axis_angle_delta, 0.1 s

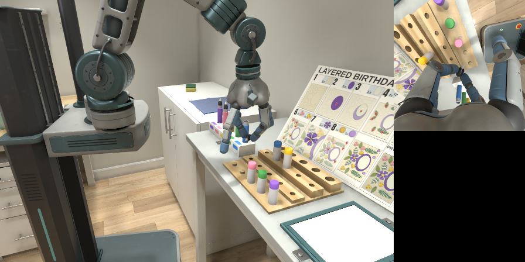R 461 -179 124, 9 6 -99, -56 83 0, 12, tips 0 -15 157, 97 0 156, 0 16 157, -97 0 156. Base. Camera 255 -813 406, 9 92 -38, 99 -11 -3

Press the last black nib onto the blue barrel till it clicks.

position: -1.4 3.6 2.8; rotation: -0.16 0.11 0.98 2.5; gripper: 0.0; thumb: 0.0 0.5 -0.3; index: 0.0 0.0 0.0; middle: 0.0 -0.9 -0.5; ring: 0.0 0.0 0.0
base: 0.0 0.0 0.0
